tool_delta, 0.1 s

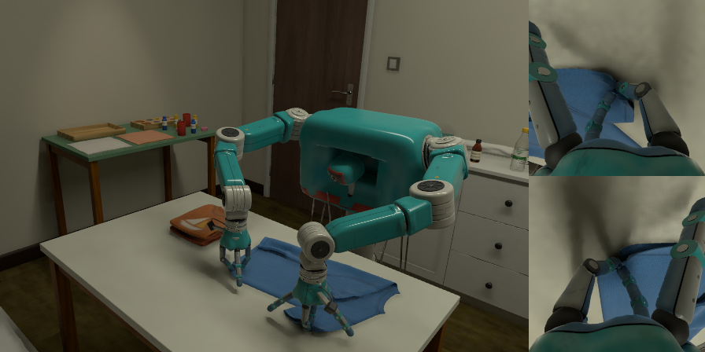R -63 642 1040, -2 100 -1, 98 2 19, 2, tips 0 -6 123, 95 0 110, 0 9 122, -96 0 109. L 122 642 808, 0 100 0, -41 -1 -91, 4, tips 0 7 123, 96 0 109, 0 -11 123, -96 0 109. Base. Camera 655, 1 33 94, 100 -3 0

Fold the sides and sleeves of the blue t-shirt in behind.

R501501504500500500498t500503500i502500499m500496501r499500499 L501497505501500500496t500495500i500500500m500503501r499500500 B500500500
